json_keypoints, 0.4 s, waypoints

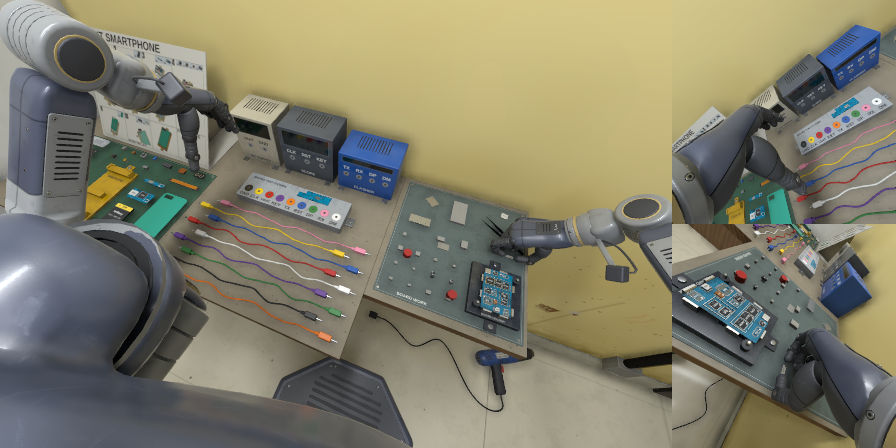R 524 -242 -4, 0 3 -100, 1 100 3, 11, tips 18 29 106, 18 65 108, 6 44 74, -10 40 66, -22 39 60. L 390 392 236, 0 0 -100, -100 0 0, 96, tips 15 12 123, 21 -106 124, 4 -106 125, -13 -107 122, -28 -104 102. Base. Camera 99 27 570, 52 21 -83, 37 -93 0
{"right": {"points": [523.7, -245.6, 115.7, 524.1, -256.9, -4.7, 524.3, -226.1, -3.7], "thumb": [17.8, 28.9, 106.2], "index": [17.9, 65.5, 107.9], "middle": [5.8, 43.8, 73.9], "ring": [-9.6, 40.1, 65.7], "little": [-21.6, 38.7, 59.8]}, "left": {"points": [389.9, 392.5, 355.8, 331.7, 392.4, 235.9, 447.7, 392.4, 235.7], "thumb": [15.0, 12.0, 123.1], "index": [21.1, -105.7, 124.2], "middle": [4.0, -106.2, 125.3], "ring": [-12.5, -106.9, 121.5], "little": [-28.2, -104.4, 102.2]}, "base": [0.0, 0.0, 0.000]}

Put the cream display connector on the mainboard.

{"right": {"points": [523.6, -245.6, 114.3, 523.9, -253.3, -6.0, 524.0, -230.0, -5.3], "thumb": [17.8, 33.9, 106.2], "index": [18.4, 58.5, 107.9], "middle": [5.7, 43.9, 74.1], "ring": [-9.6, 40.1, 64.9], "little": [-21.5, 38.6, 59.8]}, "left": {"points": [390.3, 392.3, 355.7, 332.2, 392.1, 235.7, 448.2, 392.2, 235.6]}, "base": [-0.1, 0.0, 0.000]}
